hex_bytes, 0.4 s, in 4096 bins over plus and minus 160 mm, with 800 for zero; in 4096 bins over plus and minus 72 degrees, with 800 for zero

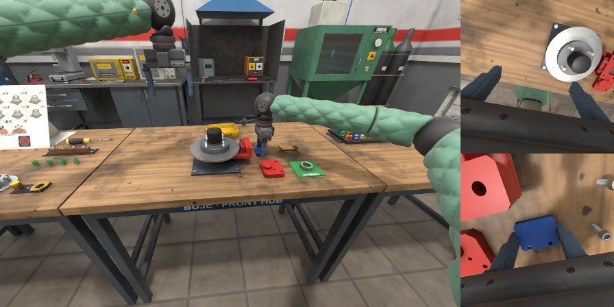R 140 392 663, 0 100 0, -9 0 100, 59. L -193 120 581, 0 100 0, 99 0 10, 110. Base. Head -6 31. Camera 409, 0 53 85, 100 0 0

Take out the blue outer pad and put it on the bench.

7FB80180C8008008005817FC7FC7FE800800800000800800800800800
